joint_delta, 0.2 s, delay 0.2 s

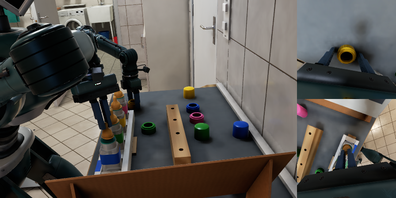R joints 113 36 -96 137 -79 95 -28, 298 -143 183, 16 -22 -96, -80 -60 0, 8. L joints 78 80 -94 126 78 -78 72, 338 331 29, 1 0 -100, 42 -91 1, 72. Torso joints 305. Base. Camera 434 -766 509, -3 92 -39, 100 -1 -8

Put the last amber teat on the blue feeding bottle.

R495502495503490496501498 L499500500500499501500500 B500500500
